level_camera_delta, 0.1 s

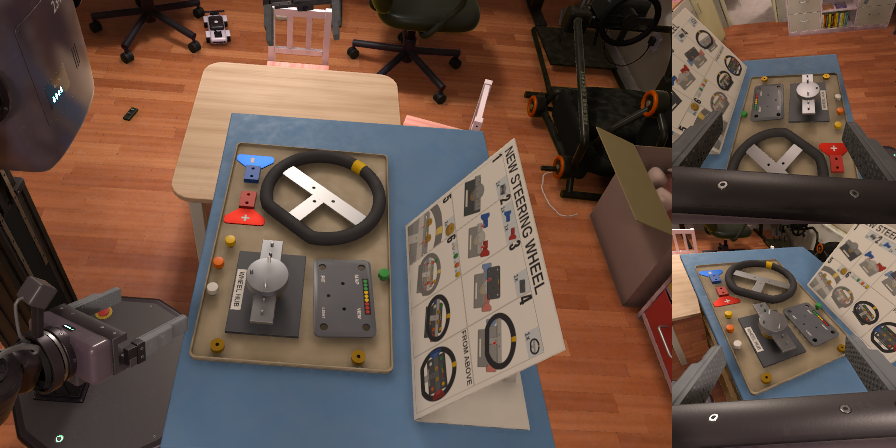R -195 654 405, 54 41 73, 84 -26 -48, 110. L -15 576 952, 7 45 -89, -98 19 2, 110. Base. Camera 919, 6 75 66, 100 -8 0

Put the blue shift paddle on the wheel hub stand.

R507504493501500501500 L508502491501500501500 B500500499
